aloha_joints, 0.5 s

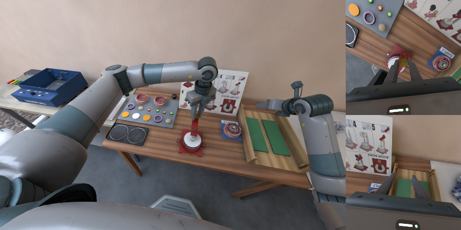R joints 28 39 -8 116 -147 89 22, 692 -396 192, 71 0 -71, -1 -100 0, 60. L joints 81 13 -80 100 -98 99 125, 554 -27 186, 0 0 -100, 63 -78 0, 31. Torso joints 805. Base. Camera 133 13 666, 64 13 -76, 20 -98 0
[1.415, 0.229, -1.402, 1.747, -1.706, 1.723, 2.178, 0.24, 0.485, 0.674, -0.148, 2.022, -2.568, 1.553, 0.390, 0.47, 0.805, 0.000, 0.000, 0.000]

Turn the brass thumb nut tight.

[1.452, 0.236, -1.450, 1.750, -1.672, 1.678, 0.918, 0.20, 0.485, 0.675, -0.147, 2.023, -2.568, 1.554, 0.391, 0.47, 0.805, 0.000, 0.000, 0.000]
